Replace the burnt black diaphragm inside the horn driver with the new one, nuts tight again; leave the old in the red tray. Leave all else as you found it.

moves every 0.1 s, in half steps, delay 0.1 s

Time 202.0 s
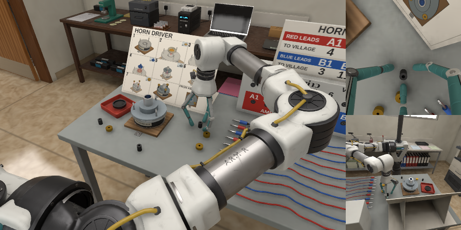C538 R529639414500600500600500491046t500471700i525515699m475515699e562566331

hold
Rt500503500i498499500m502499500
Rt500509500i493496500m506496500
Rt500512500i490494500m510494500
Rt500512500i490494500m510494500
Rt500506500i490494500m510494500
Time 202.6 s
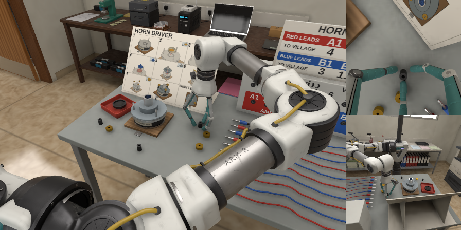C538 R529638414500600500600500491023t500484700i516509699m484509699e562566331

Rt500506500i496498500m504498500
Ri496498500m504498500
Rt500503499i497498499m503498499
Rt500506497i491494496m509494496
Rt500509496i488493495m512493495
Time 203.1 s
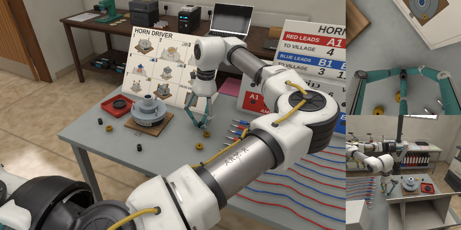C538 R529638414500600500600500491012t500488699i511506699m489506699e562566331

R497494498t500508497
R497476498
R494454499501498498500i489495496
R485426505501496498500
R469406514500492500500
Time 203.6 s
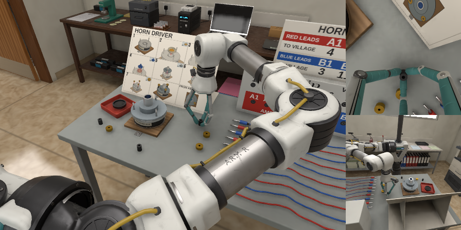C538 R528632414500600500600500492011t500489699i510506699m489506699e561564331

R443400527498490499500
R419408536498490499500e447456555
R398426547498490499500e433460570
R388442552500490500500e427464573
R380460554500488500500
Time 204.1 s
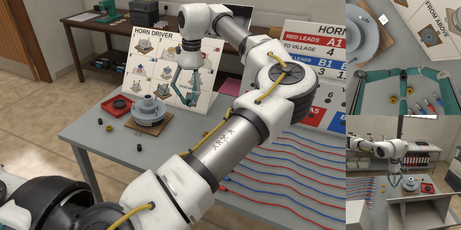C538 R509614423500600499600500500011t500489699i510506699m489506699e549554342

R379472556501488498500
R385482553500490500500
R397490549502492501500
R421502535502494501500
R446512524503494499500
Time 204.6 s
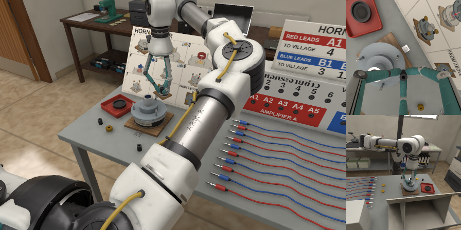C538 R489611433500600499600500506011t500489699i510506699m489506699e533552357

R472512512i489496496
hold
R496500500502500501500
hold
hold
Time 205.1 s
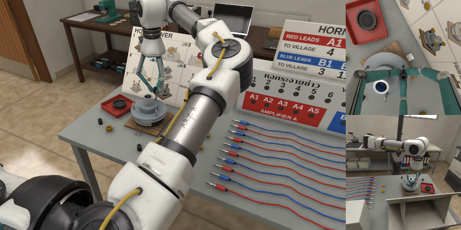C538 R485613435500600500600500508011t500489699i510506699m489506699e531553359

R497504498
R497508498
R497512498
R498512499
R497516498
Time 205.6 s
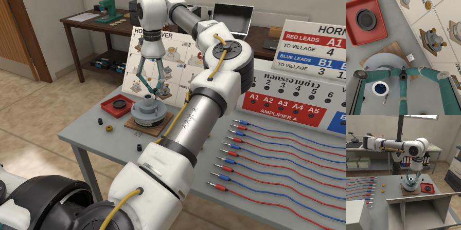C538 R485615435500600500600500508011t500489699i510506699m489506699e531554359

R497522498
R497526498
R498528499
R498528499
R498526499
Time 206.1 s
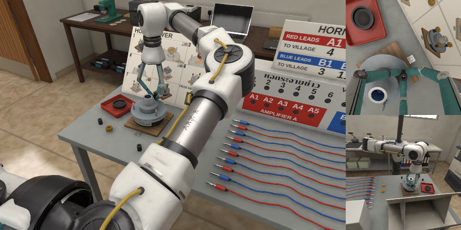C538 R485622435500600500600500508011t500489699i510506699m489506699e532556359

R498518499
hold
hold
Rt500506498i488496496m512494495
hold
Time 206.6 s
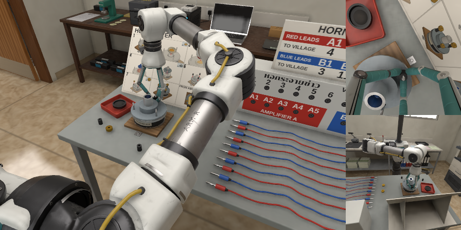C538 R485623435500600500600500508011t500489699i510506699m489506699e533557359

Rt500505498i491497497m509495496
Rt500502499i497499499m503498499
Rt500499500i501500500m499500500
Rt500499500m499501500
Rt500498500i502501500m499501500
Rt500498500i502501500m498501500
Rt500495500i504502500m496502500
Ri504502500
Rt500496501m498501501
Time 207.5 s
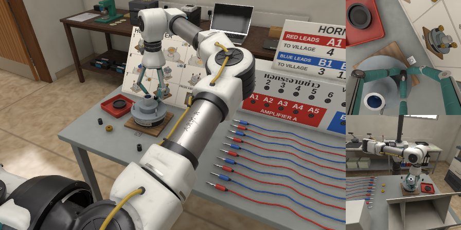C538 R485624435500600500600500508022t500483699i515509699m484509699e533558359

hold
R497494498
R497478498i501500501
R497456498
R497426498e483466497
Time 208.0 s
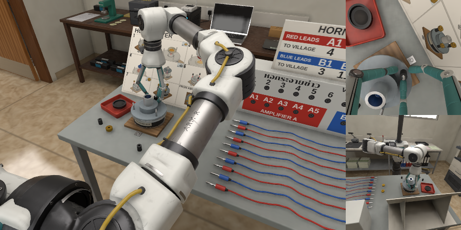C538 R485621435500600500600500508026t500481700i517510700m484509700e532556359

R490404497m499500500
R460406486
R422426475
R390460466
R374484461
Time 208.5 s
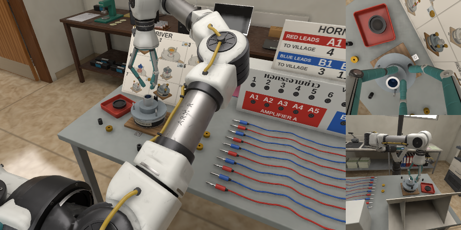C538 R475604432500600501600500508026t500481700i517510700m483509700e525548359

R369504458
R369514458
R371526459
R375540459e447506527
R383560462e448514530
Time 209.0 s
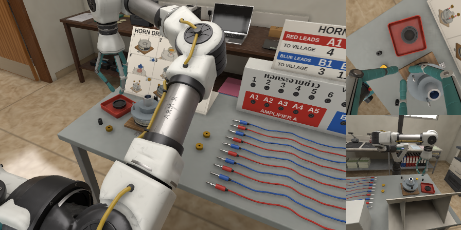C538 R448608423501600501600499508026t500481700i517510700m483509700e514546365

R396576467e454526531
R422590475e468540530
R447596483499500502500e482546527
R471586490e493540519
R486574492
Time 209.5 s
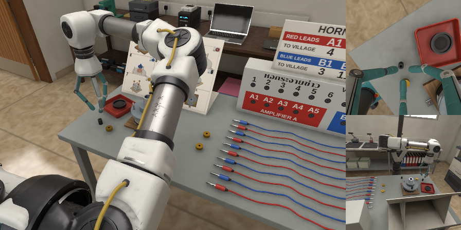C538 R432628418500600500600500508026t500481700i517510700m483509700e507553370

R497548498
hold
hold
hold
R498510499
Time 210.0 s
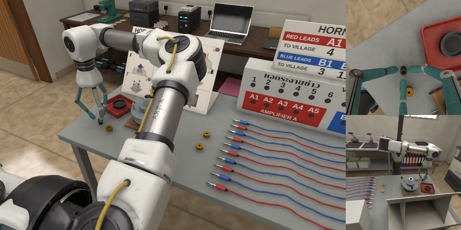C538 R432633418500600500600500508026t500481700i517510700m483509700e507555371

R498520499
R497528498
R498528499
R498520496
hold
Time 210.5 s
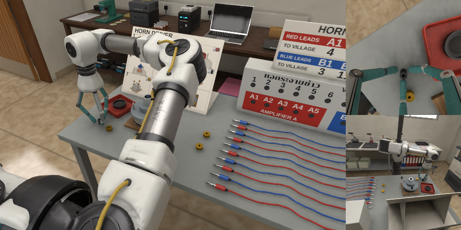C538 R432638418500600500600500508026t500481700i517510700m483509700e508558372

hold
hold
Rt500503500i497498500m503499500
Rt500505500i495497500m505498500
Rt500505500i495497500m505498500
R497498501t500505500i495497500m505497500
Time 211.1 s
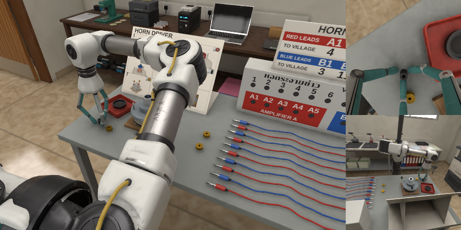C538 R432638418500600500600500508018t500485700i513507700m486508700e508558372

Rt500503499i496498499m504498499
Rt500507497i491495496m509495496
R498494499t500510496i487493494m513492494
R499476497m512493495
R501452498
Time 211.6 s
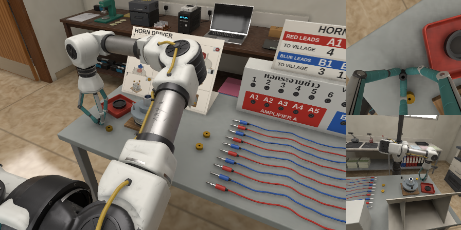C538 R432638418500600500600500508011t500488699i510505699m490506699e508558372

R507422500i489494496
R519400500
R543390502
R569392506
R595412507e556470464
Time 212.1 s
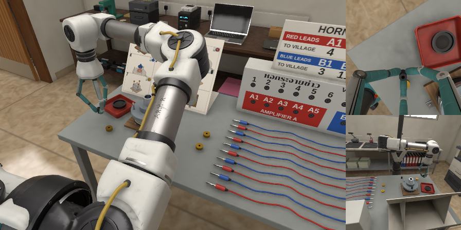C538 R436620419500600500600500508011t500488699i510505699m490506699e512550367

R613434509e568480459
R618460509e569490462
R610480507
R583506505
R555524505
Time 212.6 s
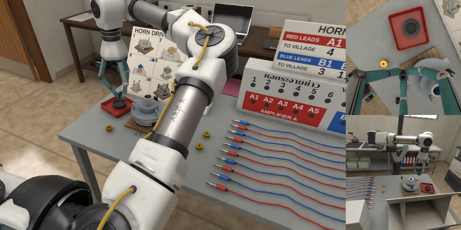C538 R460609420499600500600501508011t500488699i510505699m490506699e526547359

R526524504
hold
R498502499
hold
hold
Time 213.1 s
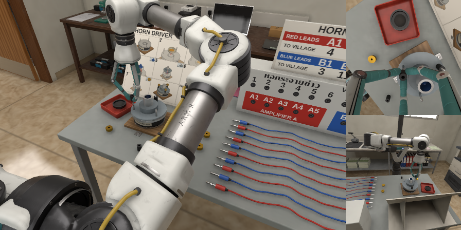C538 R465613421500600500600500508011t500488699i510505699m490506699e528549358

hold
R498504499
R498510499t500508498m511492496
R498512499
R498512499
R498516499
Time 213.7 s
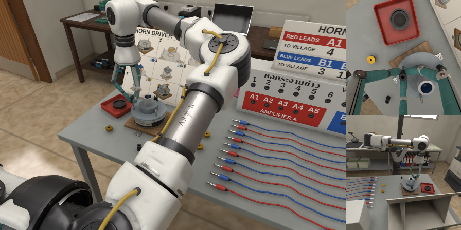C538 R466615421500600500600500508011t500488699i509505699m489506699e529550359

R498522499
R498528499
R498528499
R497528498
R497526498
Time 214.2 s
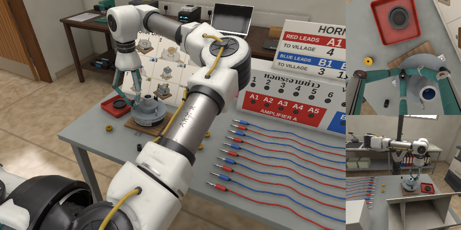C538 R466620421500600500600500508011t500488699i509505699m489506699e530553359

R497518498
hold
hold
R498500499
hold
Rt500506498i492495497m509495496
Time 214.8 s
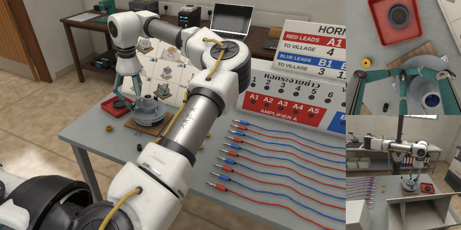C538 R466623421500600500600500508012t500487699i510505699m489506699e530554360

Rt500502499i497498499m503498499
Rt500499500i501500500m499500500
Rt500499500i501501500m499501500
Rt500498500i502501500m498501500
Rt500498500i502501500m498501500
Rt500495500i505503500m496502500
hold
Rm497502500
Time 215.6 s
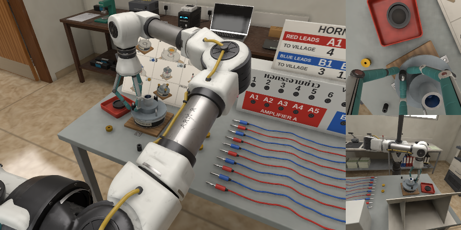C538 R466624421500600500600500508023t500482699i515508699m484509699e530554360

hold
R497494498i501501500
R497480498
R497460498
R498432499
R500412493
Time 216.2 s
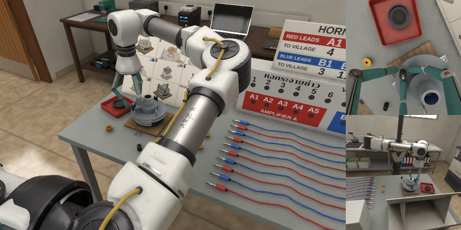C538 R465620421500600500600500508026t500481699i517510699m483509699e529552359

R504416465e509462473
R511434430e531464455
R520464398
R524490384
R524518380
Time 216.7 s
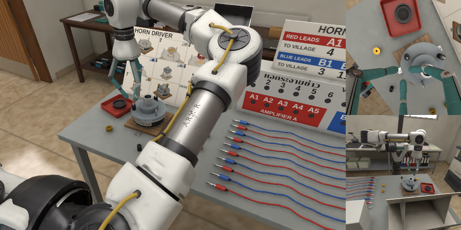C538 R468606410500600501600500508026t500481699i517510699m483510699e537545350

R522538383
R520560396
R517578412e555538463
R512590437e541540478
R506592459e528542491
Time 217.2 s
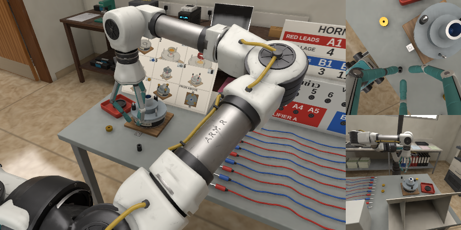C538 R473617387500600501600500508026t500481699i517510699m483510699e549550340

R502582478e519538500
R499566490
R499540495
R497520498
hold
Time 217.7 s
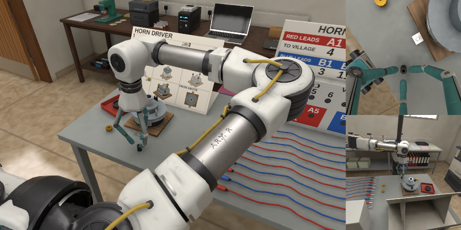C538 R474632383500600500600500508026t500481699i517510699m483510699e552556341

hold
hold
R498508499
R498518499
R498528499
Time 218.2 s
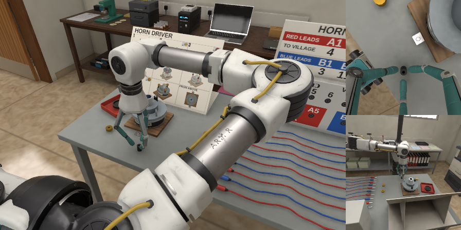C538 R474634383500600500600500508026t500481699i517510699m483510699e552557341

R497528498
R497520498
hold
hold
hold
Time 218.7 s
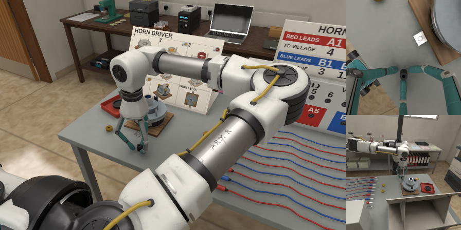C538 R474638383500600500600500508026t500481699i517510699m483510699e552559342

Rt500502500i498499500m502499500
Rt500504500i496498500m504498500
Rm504498500
Rt500504500i496498500m504498500
Rt500504500i496498500m504498500
Rt500504500i496498500m504498500
